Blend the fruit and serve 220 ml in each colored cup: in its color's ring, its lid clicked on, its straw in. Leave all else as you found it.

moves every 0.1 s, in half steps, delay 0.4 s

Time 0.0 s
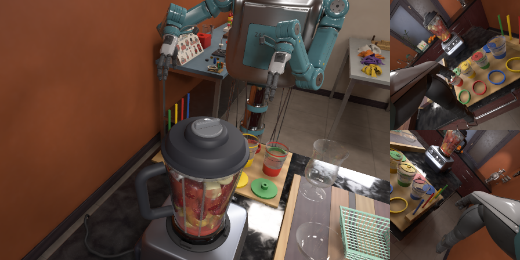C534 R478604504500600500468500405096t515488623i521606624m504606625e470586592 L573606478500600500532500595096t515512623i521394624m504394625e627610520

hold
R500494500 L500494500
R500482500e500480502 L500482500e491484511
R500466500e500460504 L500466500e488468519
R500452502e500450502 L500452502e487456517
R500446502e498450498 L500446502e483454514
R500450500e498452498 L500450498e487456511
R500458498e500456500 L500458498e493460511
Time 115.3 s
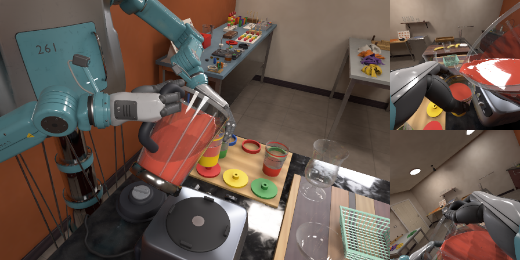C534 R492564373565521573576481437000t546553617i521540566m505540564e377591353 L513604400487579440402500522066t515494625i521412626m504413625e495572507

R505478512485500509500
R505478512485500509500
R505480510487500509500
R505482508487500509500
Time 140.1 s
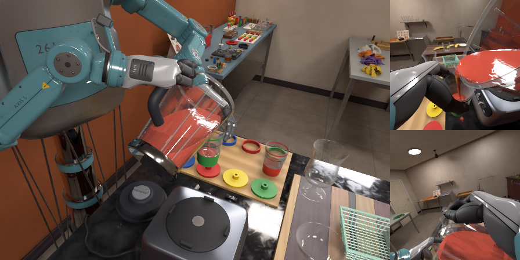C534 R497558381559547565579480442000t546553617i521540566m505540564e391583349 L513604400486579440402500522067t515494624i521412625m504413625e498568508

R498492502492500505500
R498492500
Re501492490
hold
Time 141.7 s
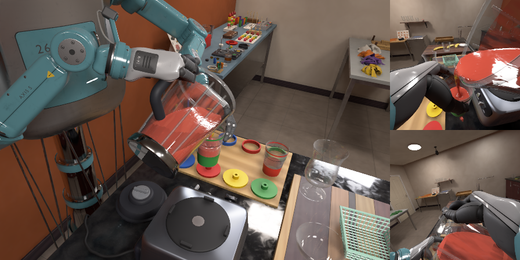C534 R498556383557553563580481443000t546553617i521540566m505540565e395580349 L513604400486579440402500522067t515494624i521412625m504413625e498568508

hold
hold
hold
R493498495498500500500
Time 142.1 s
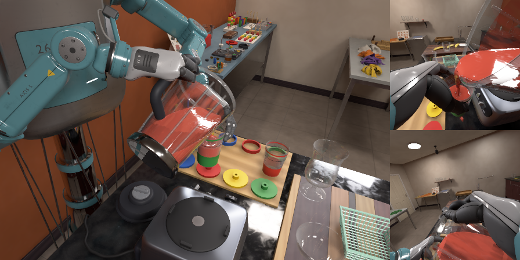C534 R498556383557553563580481443000t546553617i521540566m505540565e395580349 L513604400486579440402500522067t515494624i521412625m504413625e498568508

R489502491502500496500
R485508485505500493500
R484512481509498491500
R484514483511498491500e460518498
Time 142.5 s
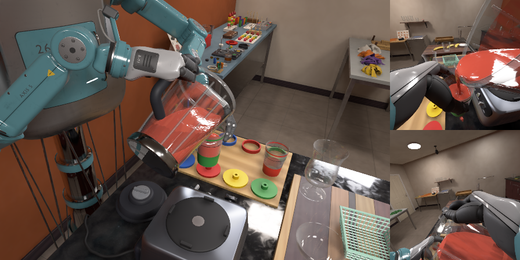C534 R498556383557553563580481443000t546553617i521540566m505540565e395580349 L513604400486579440402500522067t514494624i521412625m504413625e498568508

R485512485509500493500e464516499
R489508489505500493500e472510499 L498498502
R491504491504500496500e480506496
R494498497e490502495 Lt503480498i501514499m500507499
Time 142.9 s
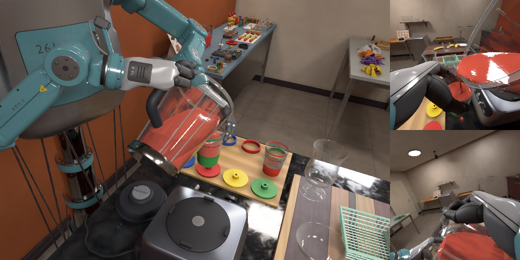C534 R496558380560544567579480442000t546553617i521540566m505540564e389584350 L513604400486579440402500522067t514494624i521412625m504413625e498568508

R496496498e495500494
R498494500496500502500e497498494
Re497498494
R498494500
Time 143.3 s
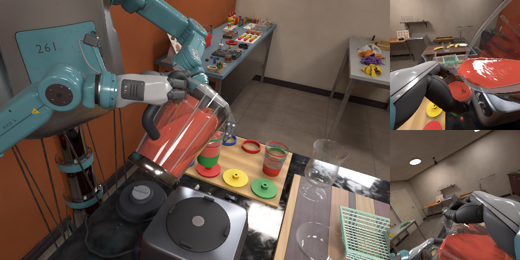C534 R494561377563533570577480440000t545553617i521540566m505540564e382588350 L513604400486579440402500522067t514494624i521412625m504413625e498568508

hold
hold
hold
hold
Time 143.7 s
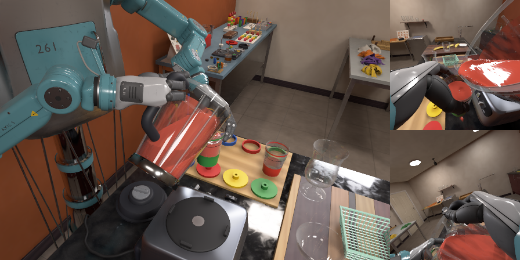C534 R494561377563533570577480440000t545553617i521540566m505540564e382587350 L513604400486579440402500522067t515494624i522413625m504413625e498568508

hold
hold
hold
hold
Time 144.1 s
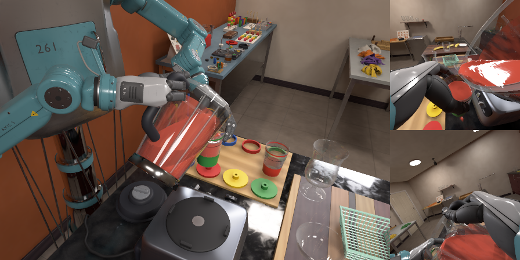C534 R494562377563533570577480440000t545553617i521540566m505540564e382587350 L513604400486579440402500522067t515494624i522413625m504413625e498568508

hold
hold
hold
hold
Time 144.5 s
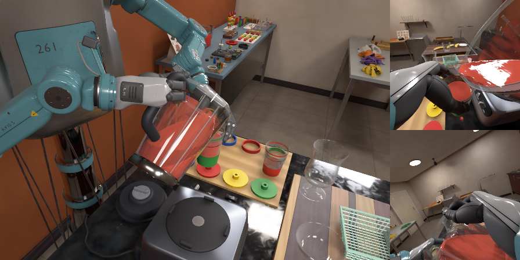C534 R494562377563533570577480440000t545553617i521540566m505540564e382587350 L513604400486579440402500522067t515494624i522413625m504413625e498568508

hold
hold
Lt501478498i499514499m500507499
hold
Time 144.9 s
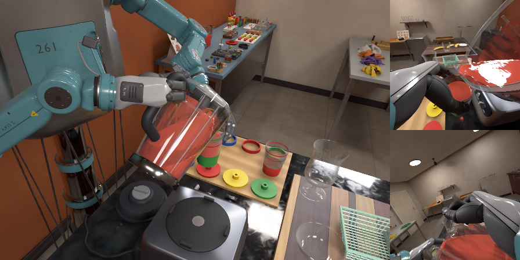C534 R494562377563533570577480440000t545553617i521540566m505540564e382587350 L513604400486579440402500522067t515494624i522413625m504413625e498568508

hold
hold
hold
L507496515
